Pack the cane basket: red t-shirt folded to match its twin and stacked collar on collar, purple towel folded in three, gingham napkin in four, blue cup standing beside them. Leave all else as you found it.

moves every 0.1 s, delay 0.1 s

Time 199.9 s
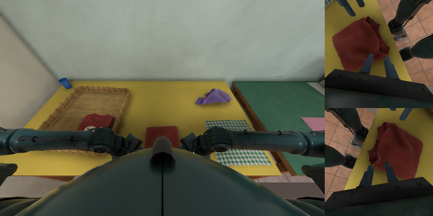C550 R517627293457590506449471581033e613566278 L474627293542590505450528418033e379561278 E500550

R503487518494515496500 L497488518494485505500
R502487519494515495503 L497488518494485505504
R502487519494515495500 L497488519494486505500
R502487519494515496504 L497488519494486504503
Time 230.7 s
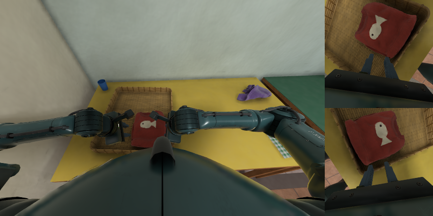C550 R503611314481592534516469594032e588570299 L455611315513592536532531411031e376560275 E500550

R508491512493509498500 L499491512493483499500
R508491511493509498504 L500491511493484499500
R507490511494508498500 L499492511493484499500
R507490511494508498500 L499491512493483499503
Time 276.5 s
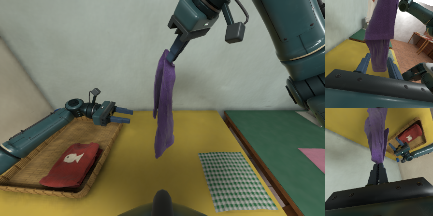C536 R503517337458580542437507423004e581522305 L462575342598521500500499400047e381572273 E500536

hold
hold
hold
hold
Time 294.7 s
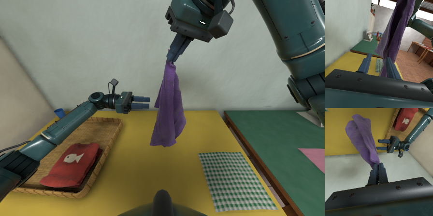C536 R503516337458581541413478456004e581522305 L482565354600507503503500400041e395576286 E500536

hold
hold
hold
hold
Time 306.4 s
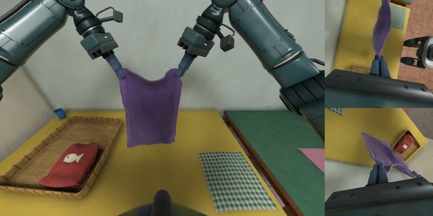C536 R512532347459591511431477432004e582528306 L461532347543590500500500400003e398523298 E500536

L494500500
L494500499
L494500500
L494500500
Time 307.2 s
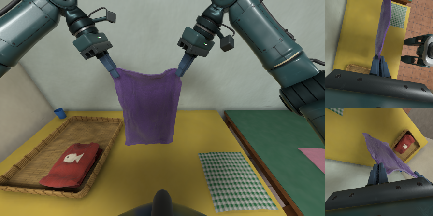C536 R512532347459591511431477432004e582528306 L456532347543590500500500400003e396522296 E500536

L494500500
L494500500
L494500500
L494500500
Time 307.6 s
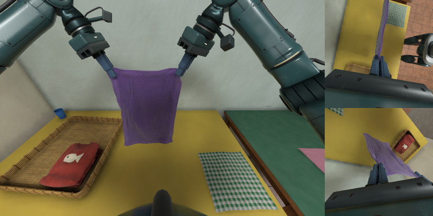C536 R512532347459591511431477432004e582528306 L453532347543590500500500400003e395523295 E500536

L494500500
L495500499
L494500499
L501500500
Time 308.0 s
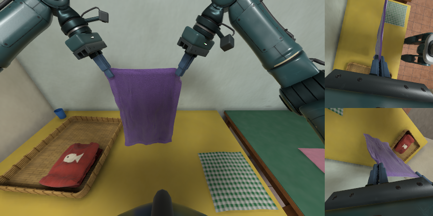C536 R511532347459591510431477432004e582528306 L451532347543590500500500400003e393523294 E500536

hold
hold
hold
hold
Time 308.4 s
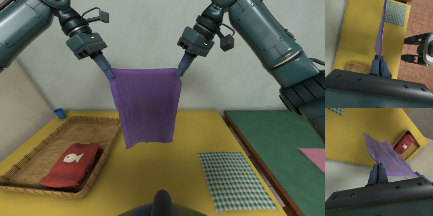C536 R511532347459591510431477432004e582528306 L452532347543590500500500400003e394523295 E500536

hold
hold
hold
hold
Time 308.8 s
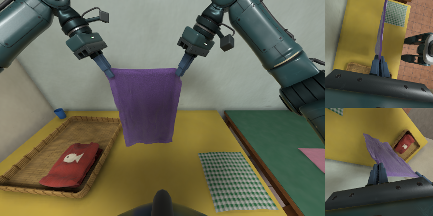C536 R511532347459591511431477432004e582528306 L452532347543590500500500400003e394523295 E500536

hold
hold
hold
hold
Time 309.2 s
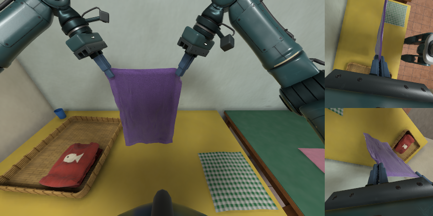C536 R511532347459591511431477432004e582528306 L452532347543590500500500400003e394523295 E500536

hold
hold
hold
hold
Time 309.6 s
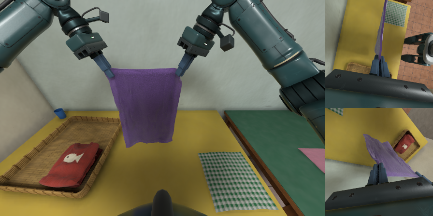C536 R511532347459591511431477432004e582528306 L452532347543590500500500400003e394523295 E500536

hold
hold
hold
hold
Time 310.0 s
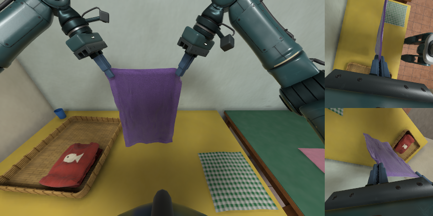C536 R511532347459591511431477432004e582528306 L452532347543590500500500400003e394523295 E500536

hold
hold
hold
R500501502 L500500502
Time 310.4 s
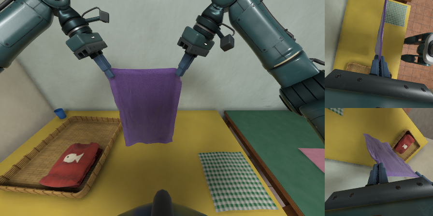C536 R511532347459591511431477432004e582528306 L452532347543590500500500400003e394523295 E500536

R501506511500503500500 L501506511502500501500
R502513522500506500500 L502513522505499502500
R502517528501507501500 L503517528506498502500
R502517528501507501500 L503517528507499501500
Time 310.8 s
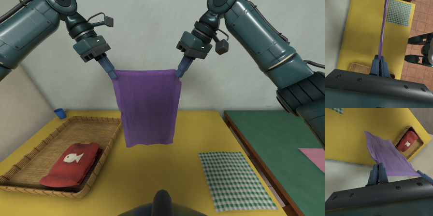C536 R512536355460590513426476437004e580530307 L453537355541591505502505400003e396524297 E500536

R503517528501508500500 L503516527507499501500
R503516528501508500500 L503516527507498502500
R502516528501508501500 L503516528507498502500
R503516527501508501500 L503516528507499501500
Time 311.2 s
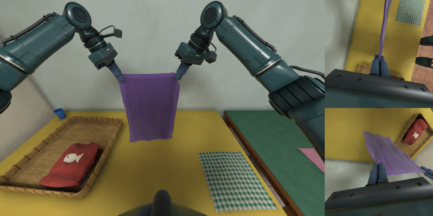C536 R513544367461590519420477445004e577532308 L454544366538591515503515401003e400527300 E500536

R503517527501508500500 L503516528507499501500e508503505
R502515526501507500500 L502515525507498501500
R501509516501505500500 L501508516
R501503505
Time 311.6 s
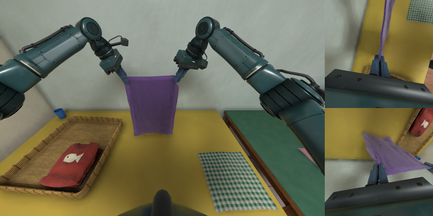C536 R514550376462590523416477452004e574533309 L455550376537590523505523403003e403528302 E500536

L500499500
hold
hold
hold
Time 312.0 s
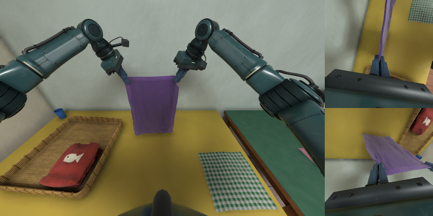C536 R514550377463590524415477452004e574534309 L455550377537590523505523403003e403528302 E500536

hold
hold
hold
hold
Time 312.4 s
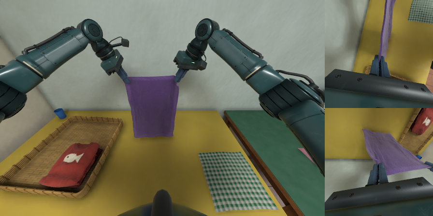C536 R514550377463590524415477452004e574534309 L455550376537590523505523403003e403528302 E500536

R500507494500499500500 L500507493
R500514488499498499500 L500514487499501500500
R500518485499498499500 L500518484
R500518485499497499500e515510495 L500518484499500500500
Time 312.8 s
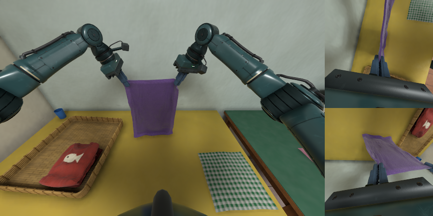C536 R514554373463590522416478450004e578538309 L455554372537590522504522403003e399532300 E500536

R501518484499497500500e515510496 L500519484499500500500
R501517484499497500500 L500518484
R500519482499498499500 L500519482498501500500
R500519481499498499500 L500518480
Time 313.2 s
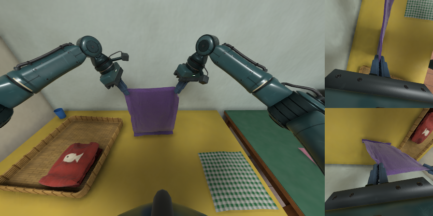C536 R514562365463591520418478447004e584542306 L455562365537591521504520402003e393536296 E500536

R500520479499498499500 L500519479498500500500e485506488
R500520479499498499500 L500519479498500500500
R500520479499497499500 L500520479
R501520480499497499500 L500521479498501501500
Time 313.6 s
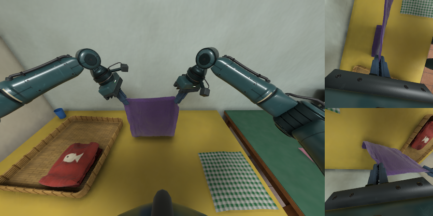C536 R514570356463591517420478445004e589548304 L455571356536591518504518402003e387539292 E500536

R500520480499498499500 L500519479
R500520479499498499500 L500519479498500500500
R500520479499497499500 L499520479498500500500
R500520480499497499500 L500520479498501501500
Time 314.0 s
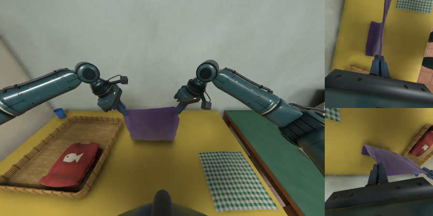C536 R514579348464592515421479442004e593553300 L455579347536592516503516401003e383543287 E500536

R500520480499497499500 L500520479
R500520479 L500520479498500500500
R500520479499498500500 L500520479498500500500
R501520480499497499500 L500519480498501500500
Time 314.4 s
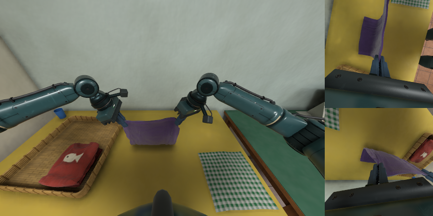C536 R514588339464592513423479440004e597558297 L455588338535593514503513401003e379546283 E500536

R500520480499497499500 L500519479498501500500
R500520479499497499500 L500519479498500501500
R500520479499497499500 L500520479498500501500
R500520479499497499500 L500520479e494503490
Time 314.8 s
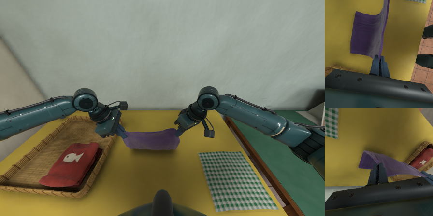C536 R514596330465593510425479437004e600562294 L455596330534593511502511401003e377549279 E500536

R500520479 L500520479498501500500e494503490
R500520479499498499500 L500520479e495503491
R501520480499497499500 L500519480497500501500
R500519481498496499500 L500518480496500501500
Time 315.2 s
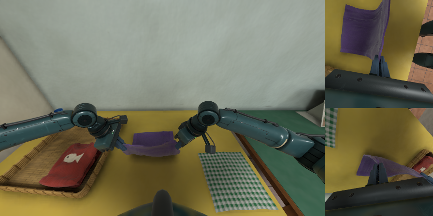C536 R514605321466594508427479435004e602566290 L455605321534594509502508400003e375551275 E500536

R500518481498496499500 L500518481497501501500
R500518481498496498500 L500518480497501501500
R500518481498497498500 L500518480497500501500
R500518481498497499500 L500518480497500501500
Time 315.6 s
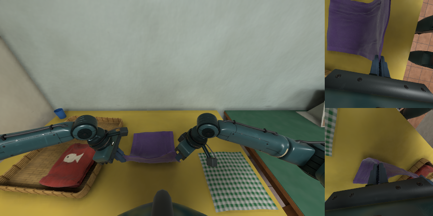C536 R514613313468595503430479432004e603569288 L455613312532595504501504400003e374553272 E500536

R500518480498496499500 L500518480497501501500
R501517481498496499500 L500516482497501501500
R501511489 L500510489
R500504497 L500504496
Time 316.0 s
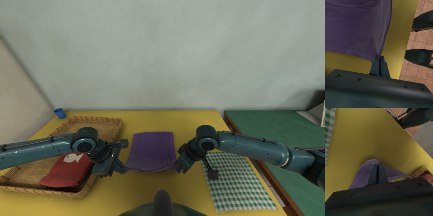C536 R514620306469595500433478429004e604572285 L455620305531595501500501400003e373555271 E500536

L500500500499500500500
hold
hold
L500500500
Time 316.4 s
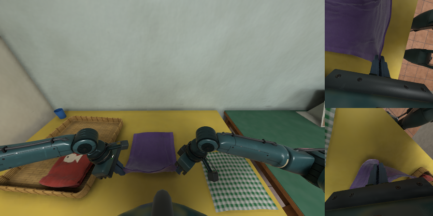C536 R514620306469595500433478430004e603572285 L455620305531595500500500400003e373555271 E500536

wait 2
E500502
E500516
E500539
E500556
E500553
hold
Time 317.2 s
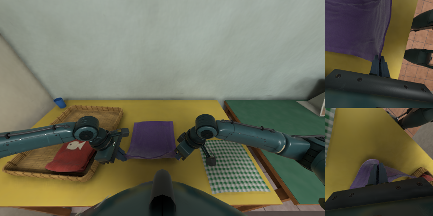C545 R514617308469595500433478429004e603569287 L455617307531595500500500400003e373552272 E500545

hold
hold
hold
hold
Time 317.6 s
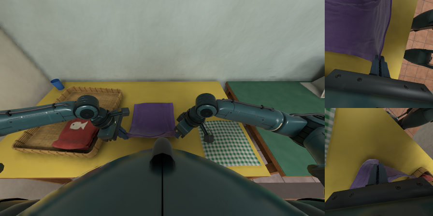C550 R514615309469595500433478429004e603567289 L455615308531595500500500400003e373551274 E500550

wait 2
R499500506499500500500 L499500507499500500500
R498500513498501500500 L499500514498500500500
R498501517497502500500 L498501517497501500500
R498501517497502500500 L498501516
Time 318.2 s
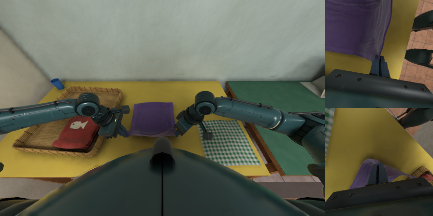C550 R514615311469595498432477430004e602567290 L455615311531595499500499400003e374551275 E500550

R498500516497501500500 L498501516498500501500
R498500516497501499500 L498502517497500501500
R499505517497502499500 L499505518497500501500
R500509518496504499500 L500509518497500501500
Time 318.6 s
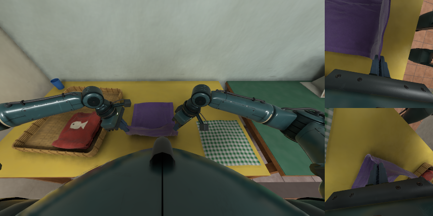C550 R513616319470595494430474434004e598567293 L454616319530595495500494400003e377552280 E500550

R500510518495504498500 L500510518496501501500
R500510519495504498500 L500511518496501502500
R500511519495504498500 L500511519496501502500
R500511518495504498500 L500512518496501502500e514502515
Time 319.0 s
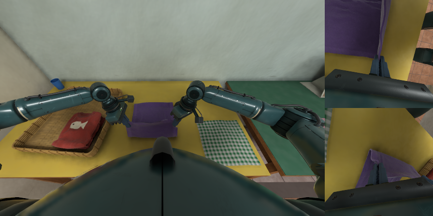C550 R513620326472595490426471439004e594568296 L454620326529595490499490401003e381554285 E500550

R500513517495504498500 L500513517496500502500
R500515516495504498500 L500515517497500502500
R500517516495504498500 L500516516497501501500
R500516516495504498500 L500516516496501501500
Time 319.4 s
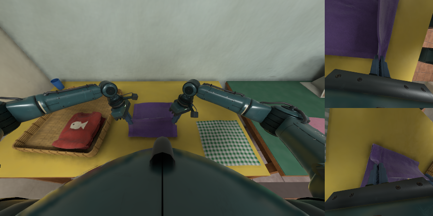C550 R513627334474595483421469447004e586570299 L454627334526595484498483401003e389557292 E500550

R500516516495504498500 L500516516496500502500
R500516515496504498500 L500517515496500502500
R500517514496503498500 L500518513497501501500
R500517512497503498500 L500517512498501500500
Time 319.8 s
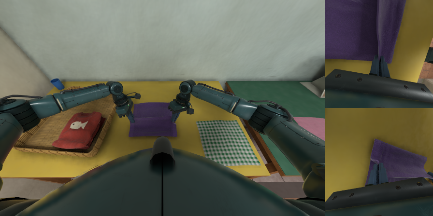C550 R513634341476594478418468453004e578571302 L454634341524594478498477403003e397561297 E500550

R500517511497503499500 L500517511498500500500
R500516510497503499500 L501516510498500500500
R500510506 L501510506
R500504502500501500500
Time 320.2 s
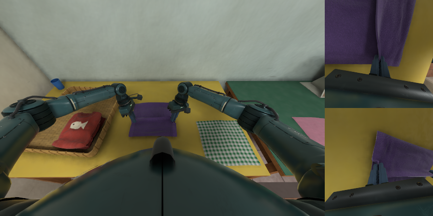C550 R513640345477594474416467457004e573573303 L454640345524594475497475403003e402564299 E500550

R500500500 L499500500
R500500500500501500500
hold
L500501500
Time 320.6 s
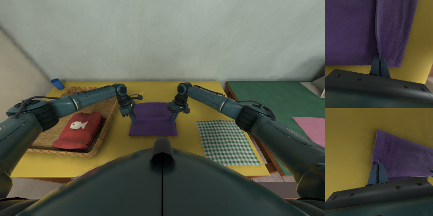C550 R513641346477594474415467458004e572573303 L454641345524594475497475403003e403564299 E500550

R500500500500500500510 L500501500500500500510
R500499500500500500505 L500500501500500500506
R500498501500500500511 L500499501500500500504
L500498501
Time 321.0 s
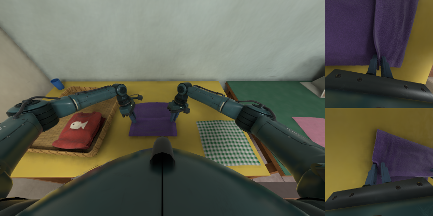C550 R513641346477594474415467458011e572573303 L454641345524594475497475403009e403564299 E500550

R500498501500500500511 L500498501500500500513
L500498501
R500497501 L500496501
R502489504 L498489504
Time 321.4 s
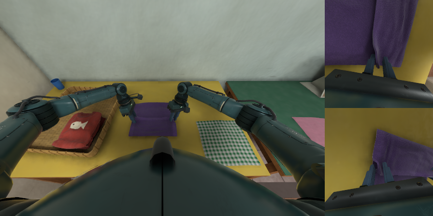C550 R513640346477594474415467458022e572572303 L454640346524594475497475403022e403564300 E500550

R504480507500500500504 L495481507500500501504
R506476508 L494477508
R506478507 L495478507
R503487504 L497486504
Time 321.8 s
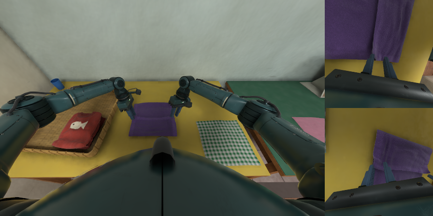C550 R515631349477594474415467458026e574569305 L451631349524594475498475403026e402560301 E500550

R501495502
hold
hold
R499498503499508498500 L500498503501498500500e498496500
